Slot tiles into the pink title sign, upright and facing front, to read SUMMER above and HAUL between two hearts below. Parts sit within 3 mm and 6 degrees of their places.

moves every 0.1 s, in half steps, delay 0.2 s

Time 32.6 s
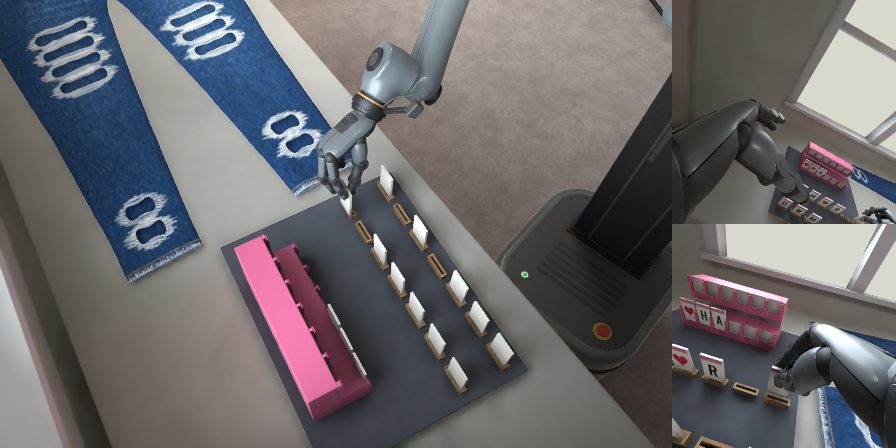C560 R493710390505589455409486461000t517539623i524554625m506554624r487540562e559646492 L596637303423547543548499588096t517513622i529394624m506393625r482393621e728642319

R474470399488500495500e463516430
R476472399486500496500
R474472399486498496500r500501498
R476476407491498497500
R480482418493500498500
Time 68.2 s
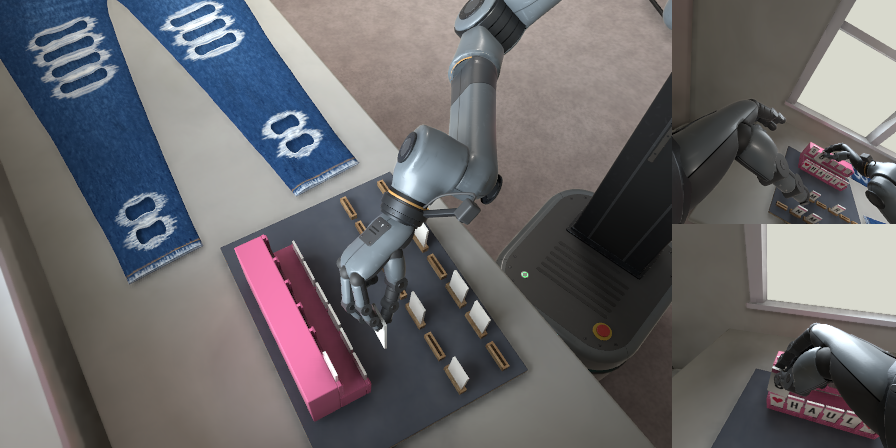C560 R500680320511582444410485460000t517539623i524555624m506554624r487542557e552661438 L596637303423547543548499588096t517513622i529394624m506393625r482393621e728642319

R435502500
R458512501
R481512500
R494510500
R500506500
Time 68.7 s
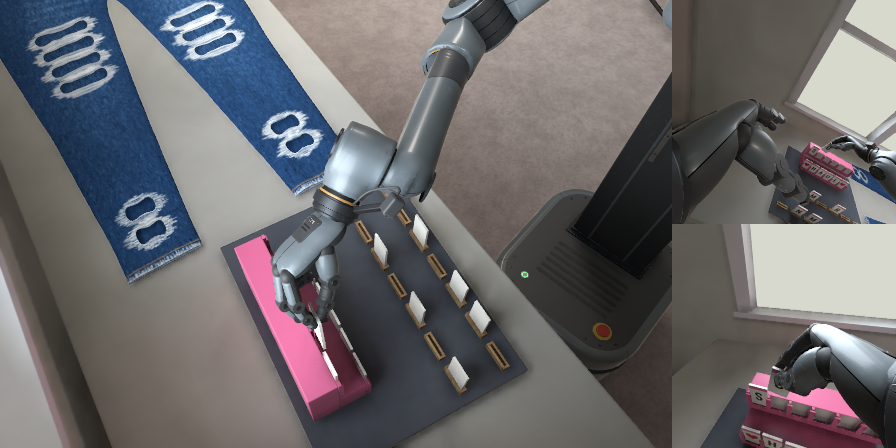C560 R483680320512581442409485460000t517539623i524555624m506554624r487542557e548655433 L596637303423547543548499588096t517513622i529394624m506393625r482393621e728642319

hold
hold
hold
hold
R497498499507498489500
R495498497516496478500
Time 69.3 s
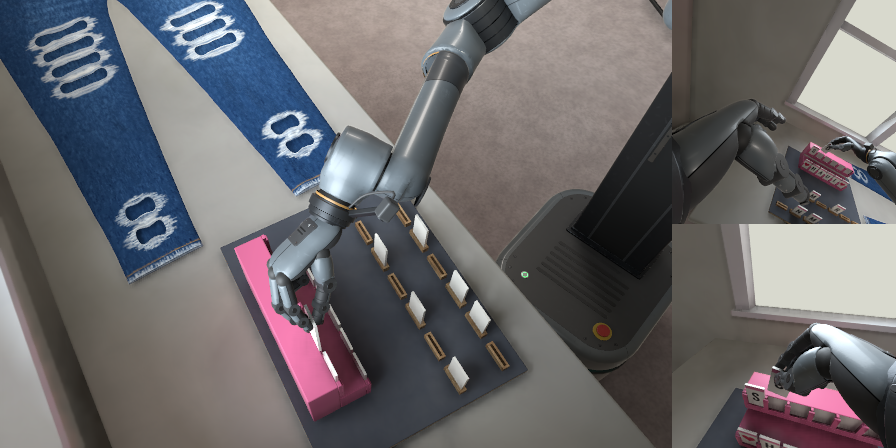C560 R482681320512581442409485460000t517539623i524555624m506554624r487542557e548655433 L596637303423547543548499588096t517513622i529394624m506393625r482393621e728642319

R493494498519496475500
R495496497521496474500
R495496497519494473500
R495494497519494473500
R495496497519496475500
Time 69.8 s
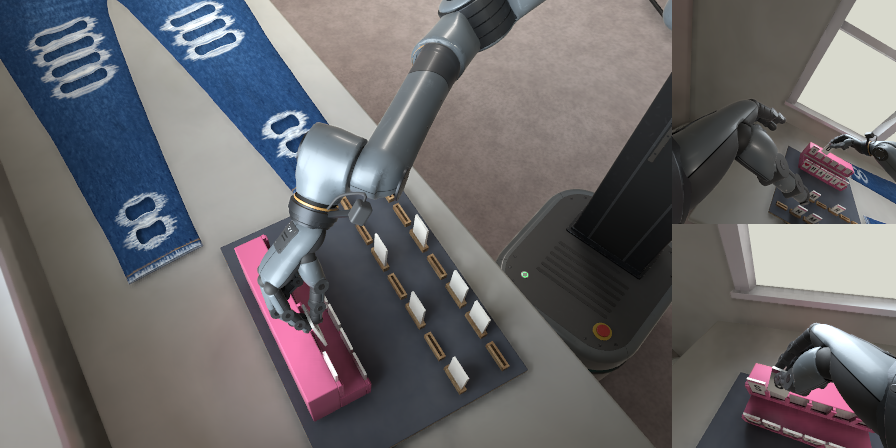C560 R482681319533584456411512456000t517539623i524555624m506554624r487542557e544644423 L596637303423547543548499588096t517513622i529394624m506393625r482393621e728642319

R495496497520496477500
R499500498512496486500
R500504500
R499508503
hold
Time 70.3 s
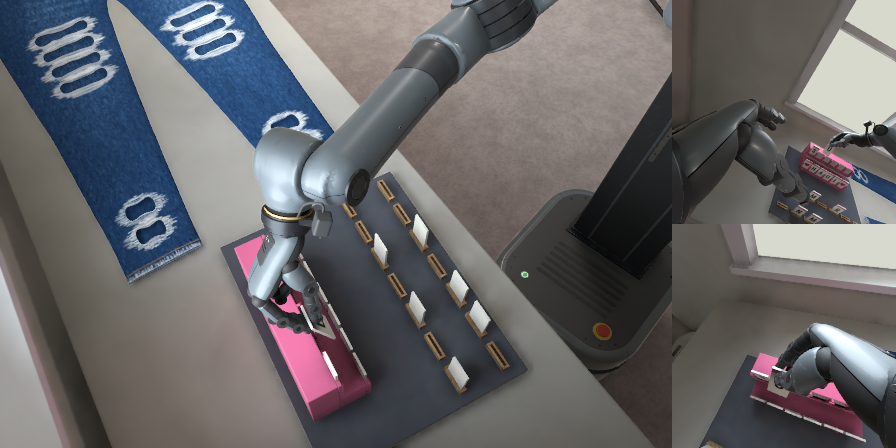C560 R482681319548582468416532455000t517539623i524555624m506554624r487542557e546631408 L596637303423547543548499588096t517513622i529394624m506393625r482393621e728642319

hold
hold
hold
R501500502493502511500
R501498504485502519500
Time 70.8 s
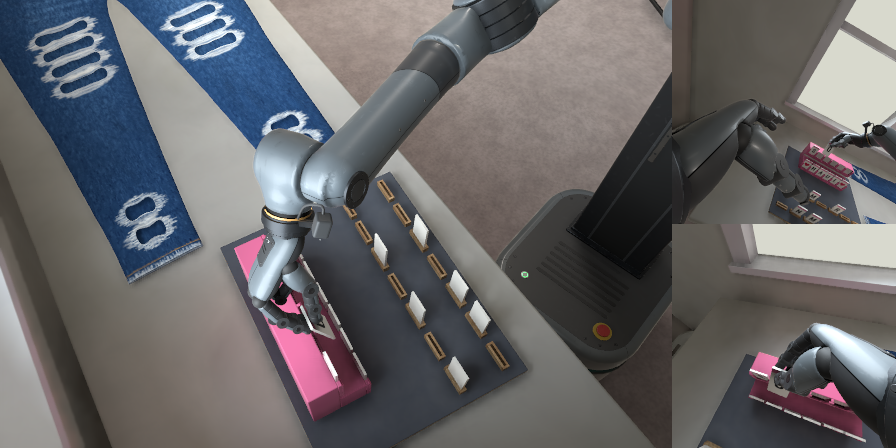C560 R482681319548582468416531456000t517539623i524555624m506554624r487542557e546631408 L596637303423547543548499588096t517513622i529394624m506393625r482393621e728642319

R504498507480502523500
R506496504479502526500
R507498502479502526500e501546563
R507498502481502525500
R505498503481502525500
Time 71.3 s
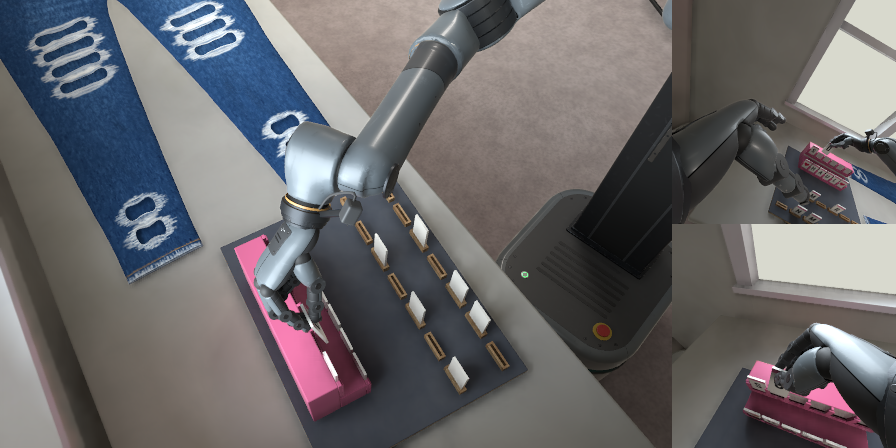C560 R482680319529584453411505455000t517539623i524555624m506554624r487542557e544646426 L596637303423547543548499588096t517513622i529394624m506393625r482393621e728642319

R503500503480502523500
R503504501488502514500
R502508499
R502506499498500501500
R500504500
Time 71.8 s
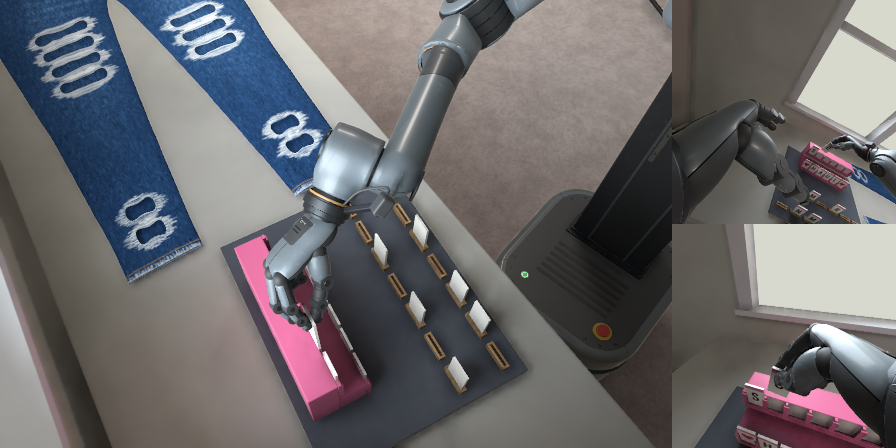C560 R482680320514581443411486457000t517539623i524555624m506554624r487542557e547653433 L596637303423547543548499588096t517513622i529394624m506393625r482393621e728642319

hold
hold
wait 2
R503502501
R503506503
R505508503502502499500
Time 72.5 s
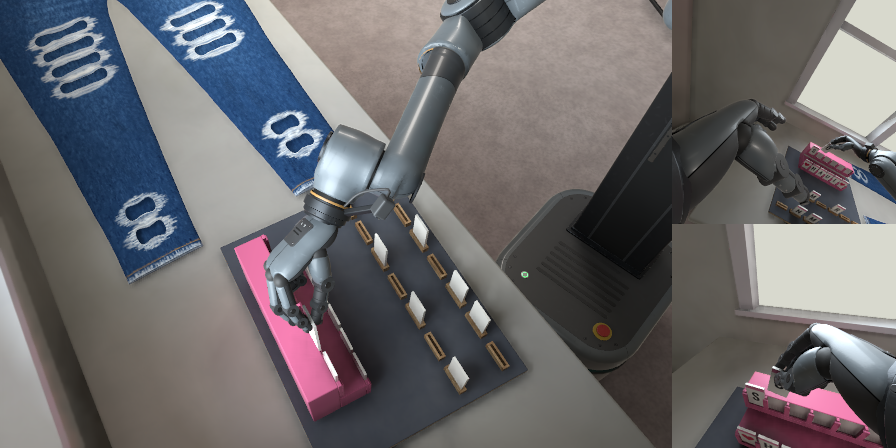C560 R482681319515581443411485457000t517539623i524555624m506554624r487542557e547654433 L596637303423547543548499588096t517513622i529394624m506393625r482393621e728642319

R505508503
R505510503
R503512501
R498508501
R494504502
